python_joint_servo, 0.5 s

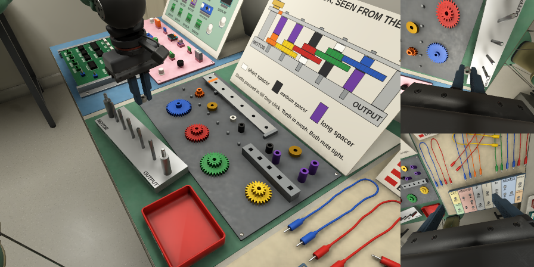R joints 135 67 -109 103 -68 108 -144, 659 -479 282, 0 0 -100, 0 -100 0, 110. L joints 114 43 -98 128 108 -86 1, 560 95 95, 1 1 -100, -99 -13 -1, 15. Torso joints 482. Camera 421 -437 485, 34 63 -70, 86 -51 -4
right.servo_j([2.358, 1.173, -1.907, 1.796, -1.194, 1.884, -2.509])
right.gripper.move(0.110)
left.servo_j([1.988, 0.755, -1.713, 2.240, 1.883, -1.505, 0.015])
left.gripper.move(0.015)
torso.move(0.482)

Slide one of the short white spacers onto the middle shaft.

right.servo_j([2.357, 1.171, -1.907, 1.796, -1.194, 1.883, -2.508])
left.servo_j([2.023, 0.701, -1.677, 2.305, 1.950, -1.486, 0.170])
left.gripper.move(0.000)
